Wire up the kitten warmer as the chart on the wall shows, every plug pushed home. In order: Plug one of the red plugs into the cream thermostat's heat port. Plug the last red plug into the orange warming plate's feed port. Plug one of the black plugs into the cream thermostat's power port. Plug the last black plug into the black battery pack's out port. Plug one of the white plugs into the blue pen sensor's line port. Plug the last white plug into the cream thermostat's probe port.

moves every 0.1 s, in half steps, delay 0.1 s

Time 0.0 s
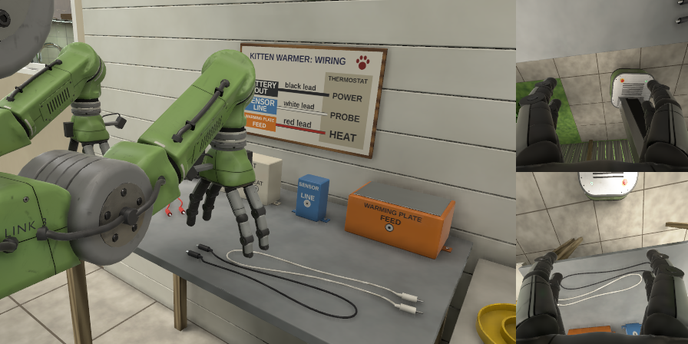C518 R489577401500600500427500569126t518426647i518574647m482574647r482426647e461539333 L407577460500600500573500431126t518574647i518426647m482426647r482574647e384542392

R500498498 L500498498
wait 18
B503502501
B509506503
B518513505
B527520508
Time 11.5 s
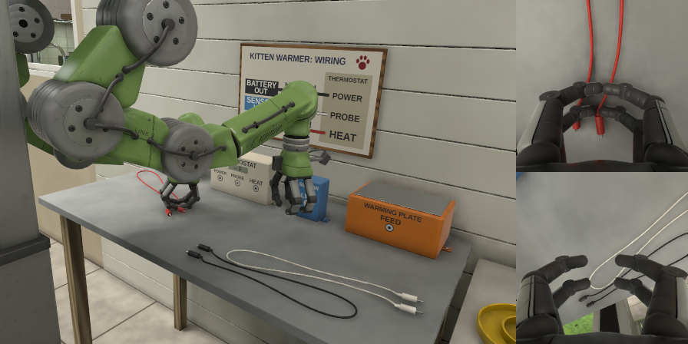C518 R523591458500600500539500408034t518474631i518525630m482525630r482475630e467543407 L444618520482598507587512548000t518506632i518494632m482485631r482504631e394560468

Lt500494498
L500500500t500495496i500508494m500507496r500494496
L502492502i500509493m500508496
L506478501t500495496i500509494
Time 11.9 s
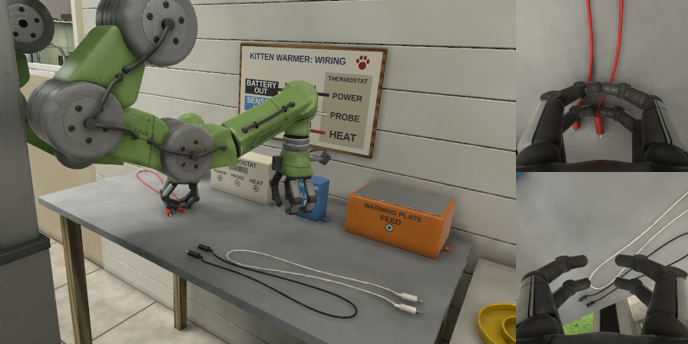C518 R523591458500600500539500408034t518474631i518525630m482525630r482475630e467543407 L444618520482598507587513548000t518505632i518494633m482485631r482502631e394560468

L517456503500498500500
L527438503500496500500t500494496i500510495m500508497r500493496
L535434501500482498500t500493496i500510494m500509496r500492495
L542438498499464496500i500511494m500510496r500491495
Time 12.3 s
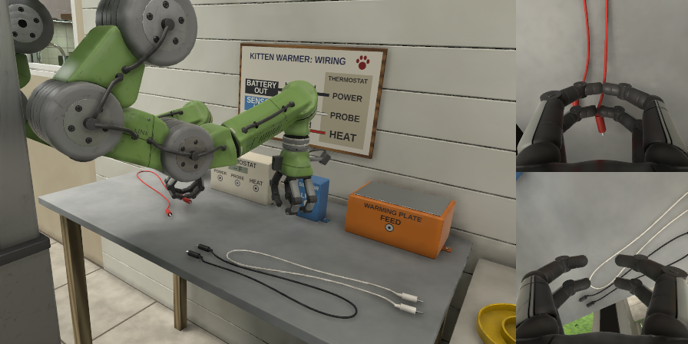C518 R523591458500600500539500408034t518474631i518525630m482525630r482475630e467543407 L448608520482598507586512550000t518506632i518495632m482486631r482502631e397556470

L545456491501444496500t500492495i500512493m500510495r500490494
L548474483501424496500i500513492m500511494r500490493
L548488476503412493500t500491494m500512493r500489492
L548494476505406493500i500514491r500488492
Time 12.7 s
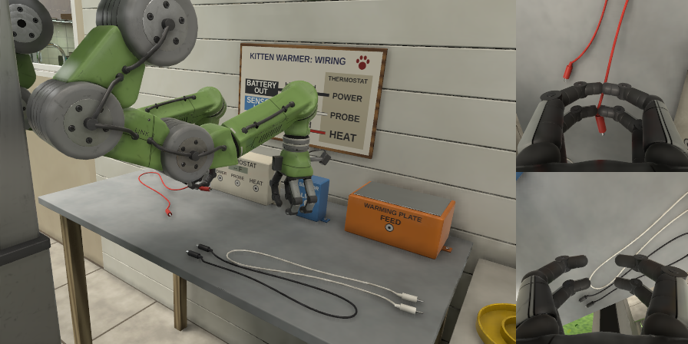C518 R523591458500600500539500408034t518474631i518525630m482525630r482475630e467543407 L459601518484599500554509584000t518505632i518495632m482486631r482502631e404547474

L548496476505404493500t500490493i500515490m500513493r500487491
L548496474505406495500i500516489m500514492
L546496475505404495500i500517489m500515492r500486490
L548496474507404497500t500489492i500517488m500515491r500485489
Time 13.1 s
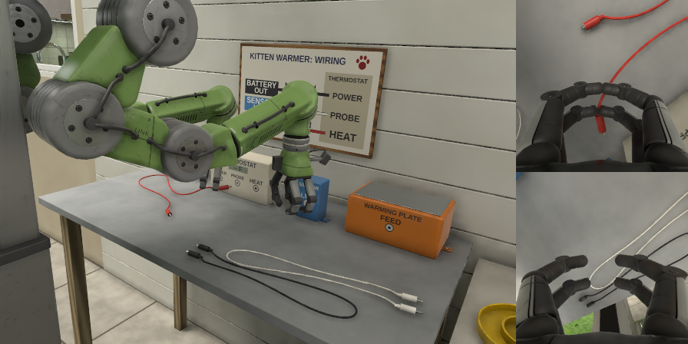C518 R523591458500600500539500408034t518474631i518525630m482525630r482475630e467543407 L470600512489599494487504599000t518505632i518495632m482486631r482502631e410541476

L547500481506414499500i500518488m500516491
L545506491506426499500t500488491i500519487m500517490r500484488
L542518508504444497500i500519486r500483487
L539526523502464498500t500487491i500520486m500518489r500482487
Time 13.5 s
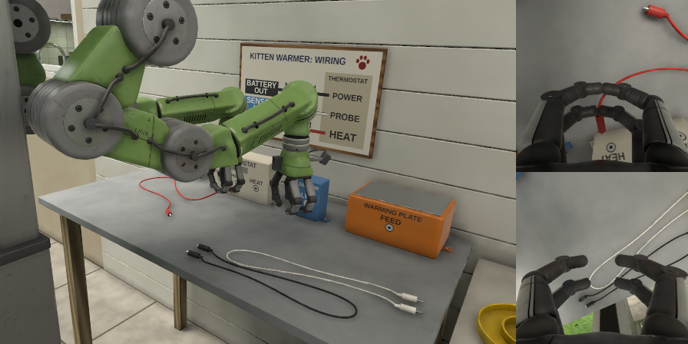C518 R523591458500600500539500408034t518474631i518525630m482525630r482475630e467543407 L480601509494600494433500574000t518505632i518495632m482487631r482502631e415537476

L533528534502482500500t500487490i500521485m500519488r500482486
L527524535t500486489i500521484r500481485
L518514529i500522483m500520487e522508520
Re502504502 L510504519t500485489i500523483m500521487r500480484e511512512
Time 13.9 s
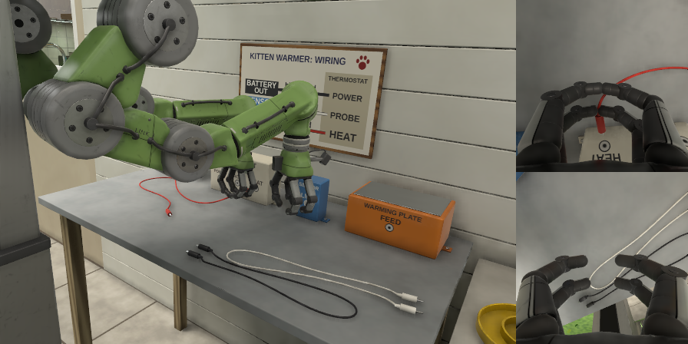C518 R523591458500600500539500408034t518474631i518525630m482525630r482475630e467543407 L488607516494600494424499565000t518505631i518495632m482487631r482502631e424536482

L502500510t500485488i500523482m500522486r500479483
Lt500484488i500524481m500522485
Lm500523485r500478482
Lt500483487i500525480m500524484r500477481
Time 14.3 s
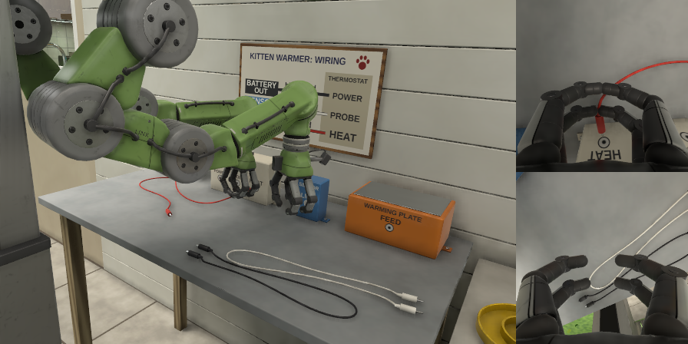C518 R523591458500600500538500408034t518474631i518525630m482525630r482475630e467544407 L489607518494600494425500566000t518505631i518495632m482487631r482502631e425537483

Lt500483486i500526479m500524483r500477480
L501500506500504500500i500526478m500525483r500476480
L503502514498506500500
L504504520498508500500
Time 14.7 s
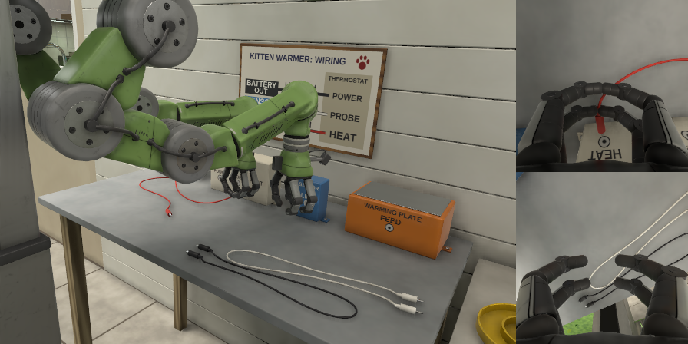C518 R523591458500600500538500408034t518474631i518525630m482525630r482475630e467544407 L489607519494600494426500567000t518505631i518495632m482487631r482502631e426537484

L506504521498510500500
L506502519500510500500
L503502516500508500500
L502502512500506500500
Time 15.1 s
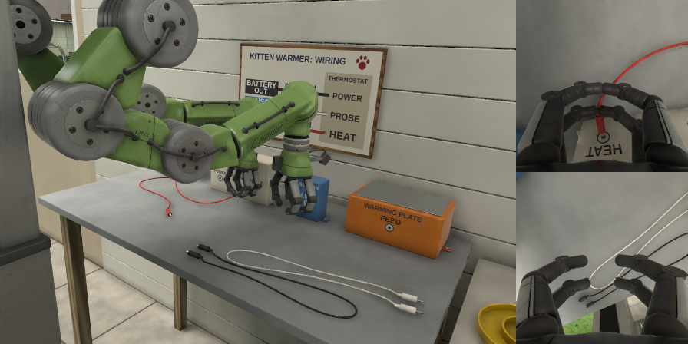C518 R523591458500600500539500408034t518474631i518525630m482525630r482475630e467544407 L491609523493600493431500572000t518505631i518495632m482487631r482502631e429536487

L504500509
L504498509
L506496509
L506492509
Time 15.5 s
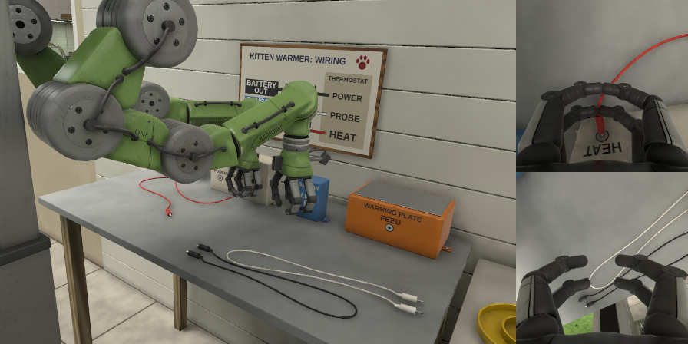C518 R523591458500600500539500408034t518474631i518525630m482525630r482475630e467544407 L491609525492599493432500574000t518505631i518495632m482486631r482502631e431535489

L508488511m500525482
L509484513r500477479
L509482515
L509484515
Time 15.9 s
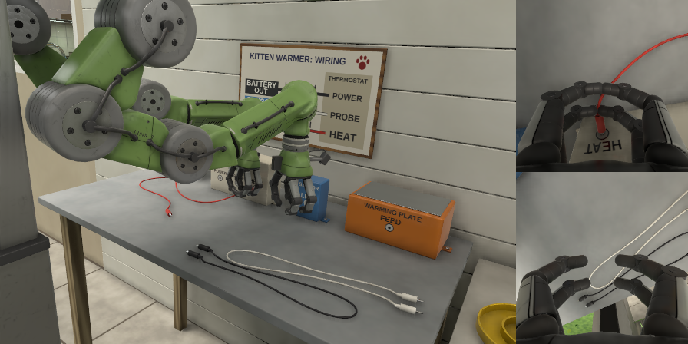C518 R523591458500600500539500408034t518474631i518525630m482525630r482475630e467544407 L491608526492599493433500574000t518505631i518495632m482486631r482502631e432534490

L511486514
hold
L506494509
L509494513
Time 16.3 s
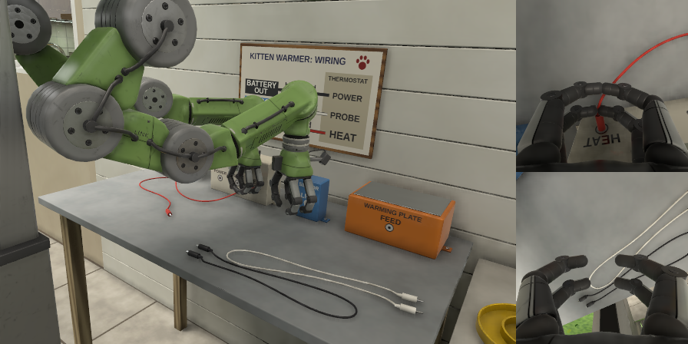C518 R523591458500600500539500408034t518474631i518525630m482525630r482475630e467544407 L492607527492599493433500574000t518505631i518495632m482486631r482502632e433533491

hold
hold
hold
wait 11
L506492509t500484487i500525480m500524483r500478480
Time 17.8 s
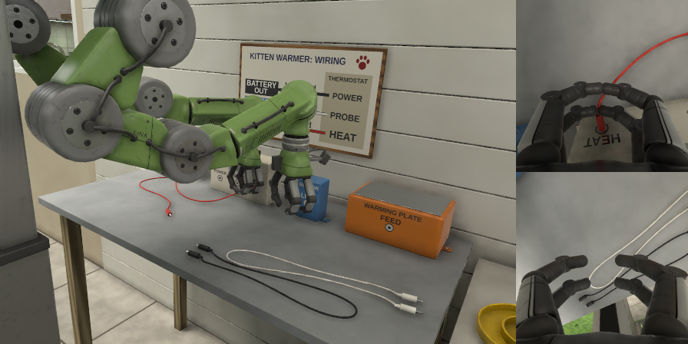C518 R523590458500600500539500408034t518474631i518525630m482525630r482475630e467544407 L492607527492599493433500574000t518505631i518495632m482486631r482502632e433533491

L501492504t500494493i500513489m500515490r500490489
Lt500509498i500493497m500499497r500510497e498510500
Lt500518500i500481499m500489500r500522499e500510500
L501494504t500518502i500480501m500487501r500524500
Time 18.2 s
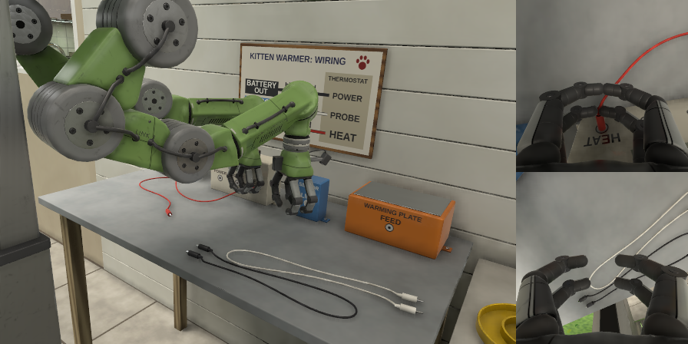C518 R523591458500600500538500408034t518474631i518525630m482525630r482475630e468544407 L493607527493599493432500574000t518509629i518494629m482486629r482506629e432534490

Lt500513501r500518501
Lt500505500m500495500r500507500
Lm500499500r500501500
hold
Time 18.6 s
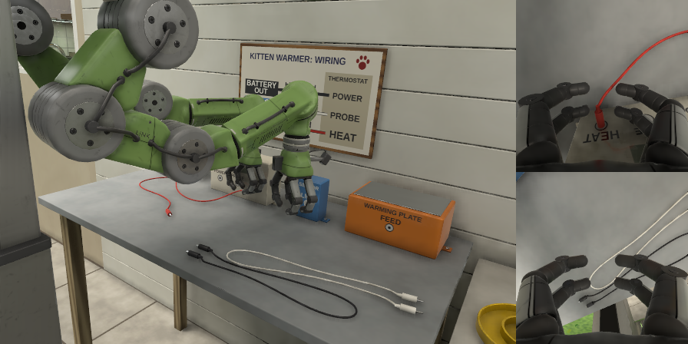C518 R523591458500600500539500408034t518474631i518525630m482525630r482475630e467544407 L493607527493600493432500573034t518525631i518476631m482475631r482526630e432535490

R494500501500498500500 L498498498
R485500509500492500500 L497490496
R469500518500486498500 L492480491
R445502533502474498500 L484464481
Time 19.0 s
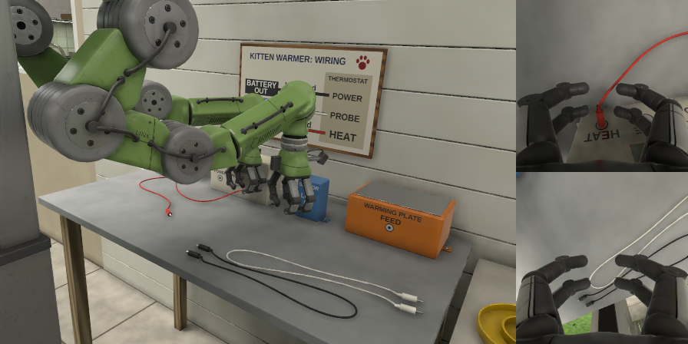C518 R522591460500600500542500409034t518474631i518525630m482525630r482475630e467544407 L493606527493600493432500573034t518525631i518475631m482475631r482525630e432535490

R498500498500500500500 L498498498
R498500498
hold
hold
hold
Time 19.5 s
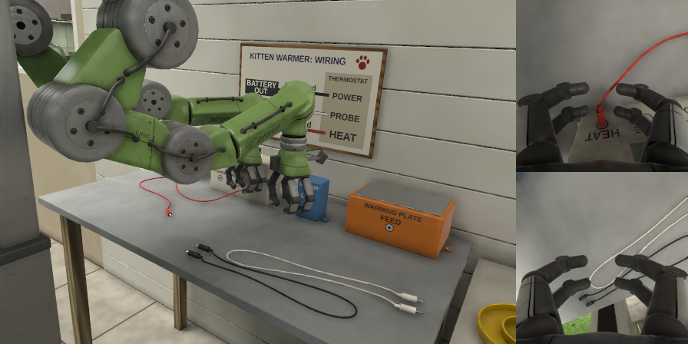C518 R522591459500600500542500409034t518474631i518525630m482525630r482475630e467544407 L493606527493600493432500573034t518525631i518475631m482475631r482525630e432534490

L496490499
R498498500 L493482495e495504497
R502500508500498500500 L487468484e486512489
R506504519500496500500 L474458472500498500500
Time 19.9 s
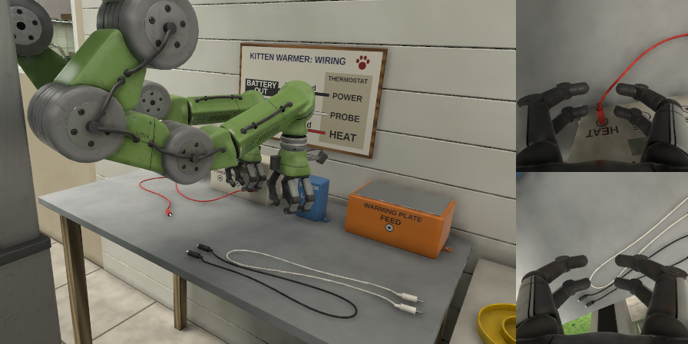C518 R522591460500600500542500409034t518474631i518525630m482525630r482475630e467545407 L492603526493600493432500573034t518525631i518475631m482475631r482525630e431535489

R505506536500492500500e521516526 L457452468500492500500
R499510549502484498500e525526534 L437456471500484500500
R481510559502474498500e514522530 L416466488500472500500
R453508564504466497500 L401480507500462500500
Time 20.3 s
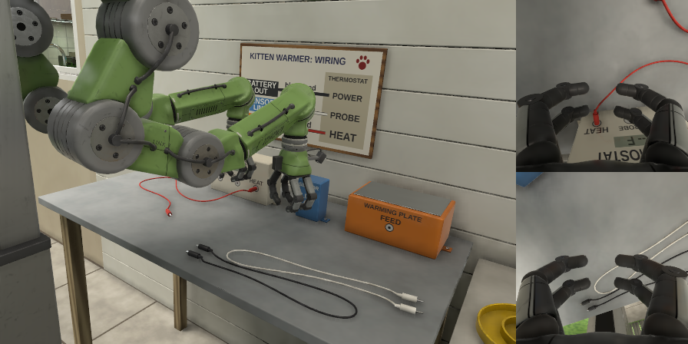C518 R523593468500600500550500413034t518474631i518525630m482525630r482475630e471547412 L482594520495600494426500567034t518525631i518475631m482475631r482525630e422536483

R423506564503456495500 L388492524498452500500
R402504560503450495500e486504503 L382500535500446500500e429518489
R393504555506450497500 L381502539500444500500
R390504552506448499500 L381502539500444502500
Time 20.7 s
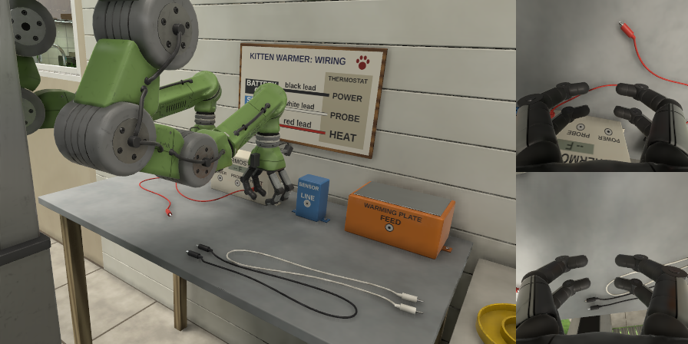C518 R506595482503600502575499434034t518474631i518525630m482525630r482475630e468549415 L459592526499600494407501537034t518525631i518475631m482475631r482525630e405539479

R390504552506448499500 L386500540502442502500
R390506552506448499500 L386502544502442502500
R390504552506448499500 L387502548503444504500
R390504552506448501500 L390502552503446504500
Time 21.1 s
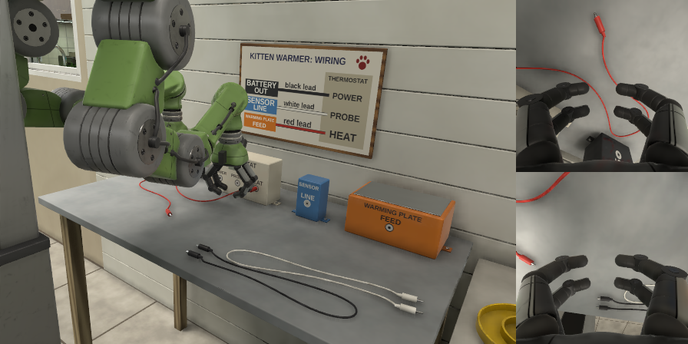C518 R482596494503600506595499468034t518474631i518525630m482525630r482475630e463550416 L435593535502600495400502495034t518525631i518475631m482475631r482525630e392540475

R390504552506448501500 L389502550503446504500
R390504552506448501500 L389502546503446504500
R392504551507448503500 L388502540503446504500
R392504551507448503500 L384500534503446504500
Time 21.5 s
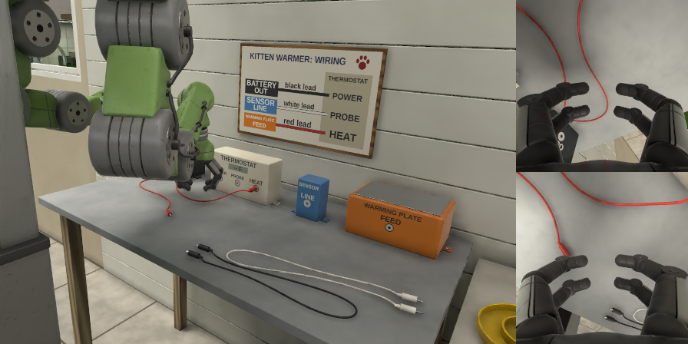C518 R458597506500600510600499506034t518474631i518525630m482525630r482475630e459551423 L411593546502600497410500457034t518525631i518475631m482475631r482525630e386542476

R399508548507452503500 L383500527503446504500
R409514544505456505500 L383500518503448504500
R431520532505466503500 L394502510503452504500
R453524521505478503500 L409500505503458504500
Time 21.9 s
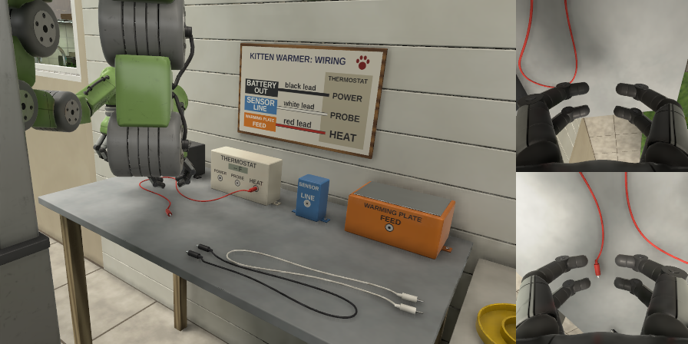C518 R437600516495599512592500539034t518474631i518525630m482525630r482475630e453550432 L386594552502600499433500426034t518525631i518475631m482475631r482525630e380542477

R478522510503488504500 L437500500503470504500
R494518501 L461498497503480504500
R502510498 L483498497500490502500
L495498497
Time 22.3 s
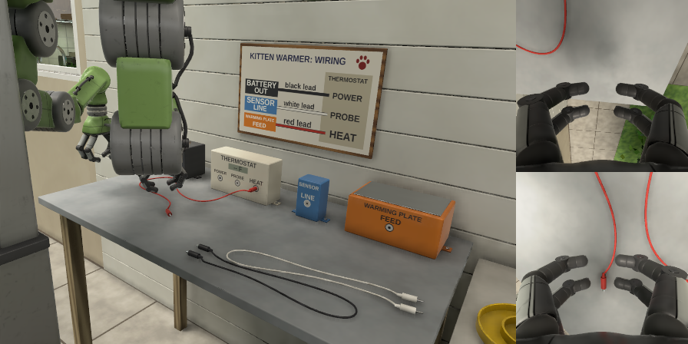C518 R433604518493599512588500547034t518474631i518525630m482525630r482475630e451551435 L374594553501600500450500413034t518525631i518475631m482475631r482525630e377542476

R502498498502500500500
hold
hold
hold
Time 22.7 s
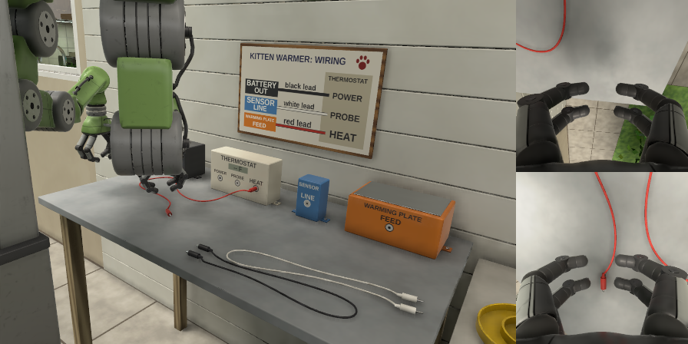C518 R433604518493599513589500547034t518474631i518525630m482525630r482475630e452551435 L374594553500600500450500413034t518525631i518475631m482475631r482525630e377542476

L501496496
R504498497 L503496495
hold
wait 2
R501508494t500506499i500495500m500495500r500505500e501492496 Le500490500
